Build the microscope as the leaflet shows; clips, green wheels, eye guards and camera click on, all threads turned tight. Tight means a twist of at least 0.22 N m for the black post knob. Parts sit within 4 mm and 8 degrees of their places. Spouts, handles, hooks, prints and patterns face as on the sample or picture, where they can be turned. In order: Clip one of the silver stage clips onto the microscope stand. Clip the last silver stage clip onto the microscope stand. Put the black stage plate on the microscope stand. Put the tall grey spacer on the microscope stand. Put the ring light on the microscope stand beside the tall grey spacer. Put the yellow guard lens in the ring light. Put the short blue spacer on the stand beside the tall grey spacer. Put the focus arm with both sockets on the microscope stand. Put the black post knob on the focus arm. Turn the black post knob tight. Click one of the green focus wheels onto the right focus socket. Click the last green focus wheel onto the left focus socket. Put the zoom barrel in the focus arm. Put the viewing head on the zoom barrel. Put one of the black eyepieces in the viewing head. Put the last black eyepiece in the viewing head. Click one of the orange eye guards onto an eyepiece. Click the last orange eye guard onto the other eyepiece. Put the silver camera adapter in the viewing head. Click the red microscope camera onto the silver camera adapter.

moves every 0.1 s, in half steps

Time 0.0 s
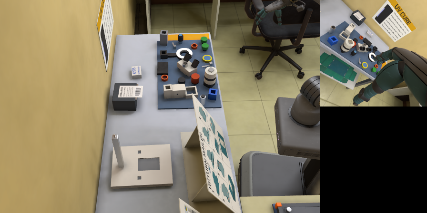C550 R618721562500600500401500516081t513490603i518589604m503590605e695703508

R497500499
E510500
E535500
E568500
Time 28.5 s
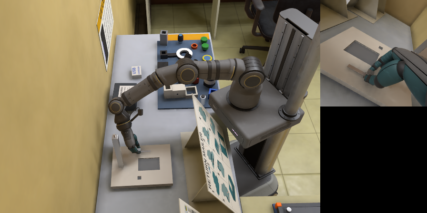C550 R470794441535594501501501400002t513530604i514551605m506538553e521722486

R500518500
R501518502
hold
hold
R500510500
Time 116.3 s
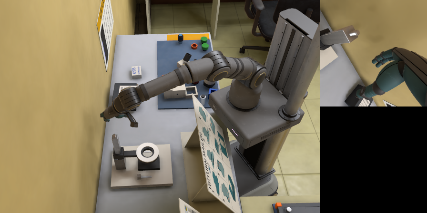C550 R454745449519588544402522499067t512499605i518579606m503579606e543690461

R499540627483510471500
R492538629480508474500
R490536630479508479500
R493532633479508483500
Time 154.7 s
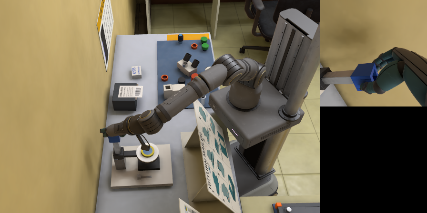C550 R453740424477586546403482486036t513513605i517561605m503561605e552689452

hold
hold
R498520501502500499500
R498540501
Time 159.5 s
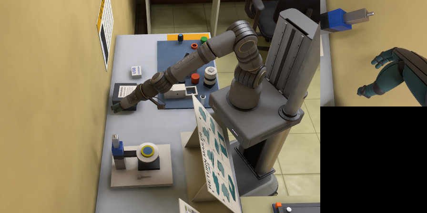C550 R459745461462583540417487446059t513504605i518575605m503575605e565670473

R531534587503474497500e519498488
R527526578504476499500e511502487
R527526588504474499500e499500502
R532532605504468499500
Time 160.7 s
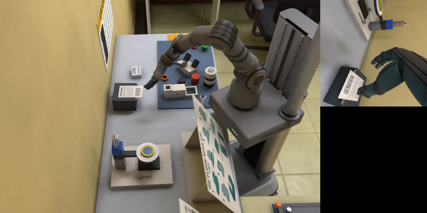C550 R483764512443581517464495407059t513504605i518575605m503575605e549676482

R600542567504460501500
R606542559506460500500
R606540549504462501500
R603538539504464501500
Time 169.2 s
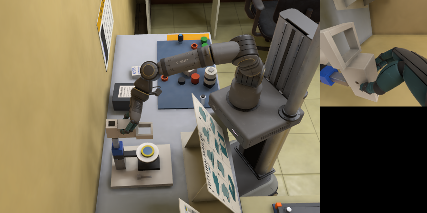C550 R464728424439579497506501400038t513512605i518562605m503563605e565675461

R504506499505500503500
R504508499505500503500
R504508499505500503500
R504508499505500503500
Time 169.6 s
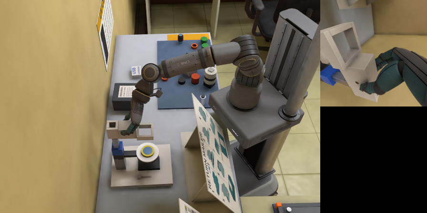C550 R465730424438578499506503400038t513512605i518562605m503563605e566675460

R504508499505500503500
R504508499505500503500
R502510499505500503500
R504510499507500502500
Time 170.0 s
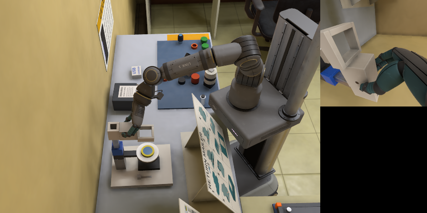C550 R465732424436577501506507400038t513512605i518562605m503563605e567675460

R502510499
R502508499
R499506502
R495502506
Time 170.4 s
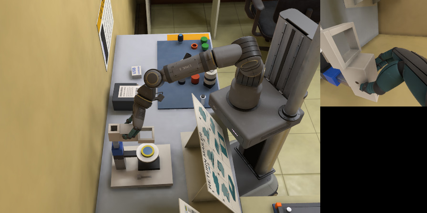C550 R465734423436577503506509401038t513512605i518562605m503563605e567676459

R492500509498500499500
R492496509494500493500
R492494509490500488500
R492494509488500487500
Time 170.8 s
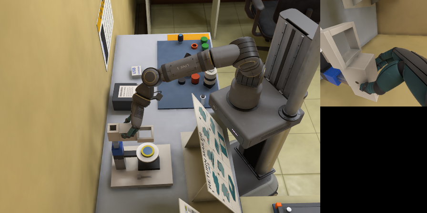C550 R464734424438579500507506400038t513512605i518562605m503563605e565676459

R494496508488500489500
R497502505493502491500
R499508502
R498510501
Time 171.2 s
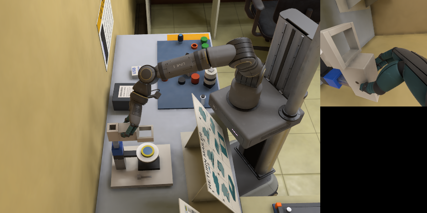C550 R464734425443582497506500400038t513512605i518562605m503563605e562677459

R498510501500500500500
R496510501
R496498501
hold
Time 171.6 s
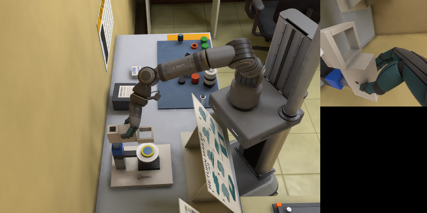C550 R464736424443582497506500400038t513512605i518562605m503563605e562677459

R501488504
hold
hold
hold
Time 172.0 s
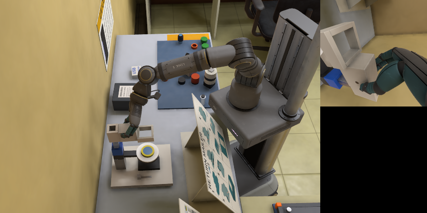C550 R464735425443582496506500400038t512512605i518562605m503563605e562677459

R499516502
R499534502501500502500t502533490
R499548502
R498548501503502503500
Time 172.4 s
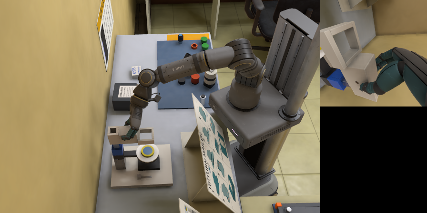C550 R464739425443582496506500400038t513512605i518562605m503563605e561678459

R498544501
R496536501
R497526503
R497518503
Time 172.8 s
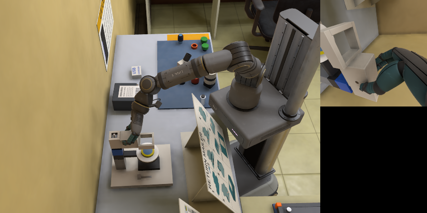C550 R464746424442581498506501400038t513512605i518562605m503563605e560679457

R497512503
R497510503
hold
hold
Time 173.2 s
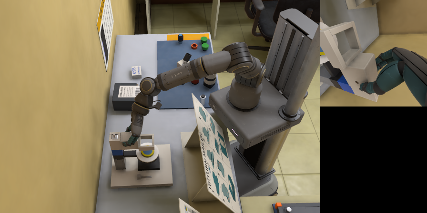C550 R464748425442581498506501400038t513512605i518562605m503563605e560680457

hold
R499498502
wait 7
Rt502531492i500479494
Rt500516498i500490498m500495499
Rt499500500i499500500m500500501
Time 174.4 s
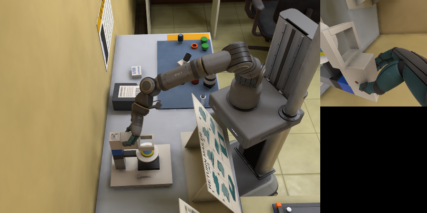C550 R464748425442581498505501400039t513512605i518562606m503563605e560680457

R501500502t500499500i499501500m500501500
Rt500499500i500502500m500502500
Rt500499500i500502500m500502500
Rt500497500i500503500m500503500
Rt500493500i500508500m500509500
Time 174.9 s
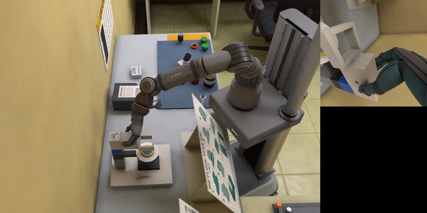C550 R464748425441581498505501400045t513509605i518566606m503566605e560679457

Rt500495500m500508500
Rt500498500m500505500
hold
Rt500501500
Rt500501500
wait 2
R504486501
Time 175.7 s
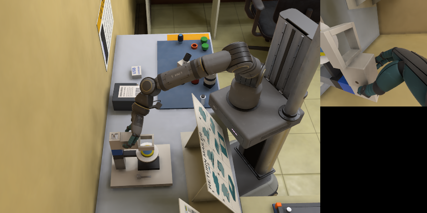C550 R464748425442581498505501400055t513505605i518573606m503573605e560680457

R509472502
R511460509500502500500
R509458524499506498500
R509462554500512494500
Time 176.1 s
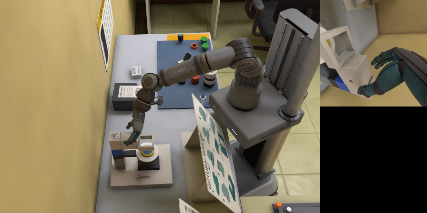C550 R466744426441581498505502400055t513505605i518573606m503573605e563677460

R507470583499520490500t500501500i500499500
R510488605498526486500t500507500i500496500m500497500
R513508619498530486500t500501500i500499500m500499500
R517524624497532484500t500508500i500495500m500497500
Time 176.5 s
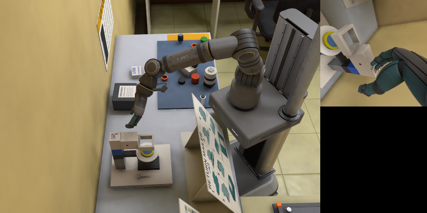C550 R468740443448585506490501401050t513509605i518571606m503571606e566672466

R521532623497530484500t499498500i500502500m500501500
R523538622497530484500
R527542621497530484500
R530544618496532485500
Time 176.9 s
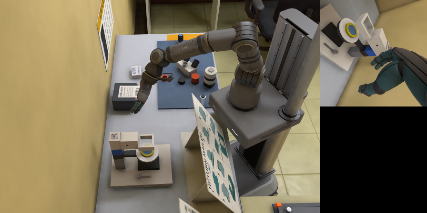C550 R472746466458590513471500404052t513508605i518572606m503572605e566670472

R534546617494532485500
R537546614494530485500e484502511
R540546616494530485500
R541546613494530485500
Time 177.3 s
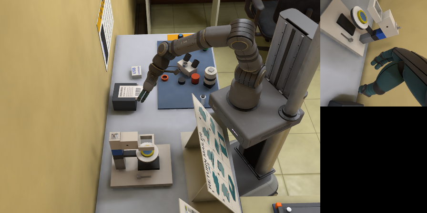C550 R480755487469594516454500411053t512507605i518572606m503572605e564670474

R545548614492532488500
R547548611492532488500
R549548611492532488500
R552548610490532486500
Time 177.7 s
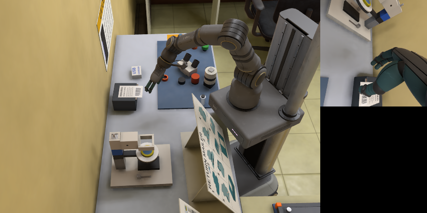C550 R487763504478596516439500421053t512507605i518572606m503572605e557672477

R556548609490532486500
R562550605488534489500
R565550602488534489500
R569552597487534489500
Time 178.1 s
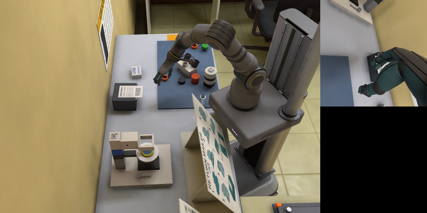C550 R498772524489599513424499435053t512507605i518572606m503572605e547677484

R573550594487534489500e446542557
R575550587487532491500e451544562
R573548581487530491500
R564546565490526493500
